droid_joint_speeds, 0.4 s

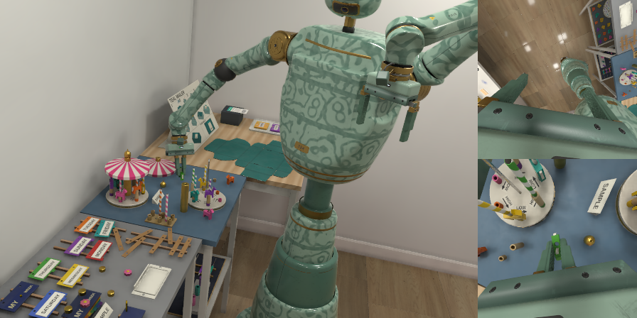R joints 8 65 -55 58 135 -50 78, 246 -520 65, 12 35 -93, 95 -30 0, 13. L joints 5 140 2 123 161 -83 47, 300 350 593, 0 0 -100, 0 -100 0, 110. Torso joints 556. Base. Camera 1250 880 948, -62 -66 -42, -76 65 11

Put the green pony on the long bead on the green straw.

[0.15, 0.15, -0.06, 0.32, -0.27, -0.28, -0.10, 0.92, 0.00, 0.00, 0.00, 0.00, 0.00, 0.00, 0.00, 0.00, 0.000, 0.000, 0.000, 0.000]
